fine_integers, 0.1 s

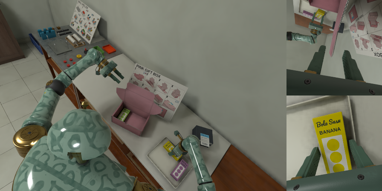R 476 -350 28, 7 20 -98, 92 -38 -1, 60. L 630 146 284, -4 -90 -44, 100 -3 -2, 36. Base. Camera 9 -158 981, 63 13 -76, 39 -90 17
47634,-34982,2822,-25010,-16644,-2503,6004,63045,14554,28370,15616,15357,-9913,3575,0,0,0

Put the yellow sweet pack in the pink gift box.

47595,-35037,2873,-25017,-16653,-2520,5704,63020,14577,28384,15614,15353,-9914,3575,-1,1,0
